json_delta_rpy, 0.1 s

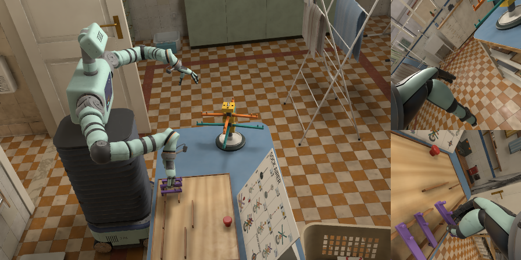R 401 -508 101, -29 -4 -96, 13 -99 0, 8, tips 13 28 104, 20 48 105, 5 49 105. L 506 240 150, 0 0 -100, -100 0 0, 81, tips 13 10 103, 18 -89 104, 3 -90 105. Base. Camera 598 -1637 1256, -4 79 -61, 99 -3 -10

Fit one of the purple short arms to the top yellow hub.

{"right": {"position": {"x": 10.3, "y": 18.2, "z": 14.9}, "rotation": {"roll": 0.1, "pitch": 0.0, "yaw": 7.4}, "grip": 0.00}}
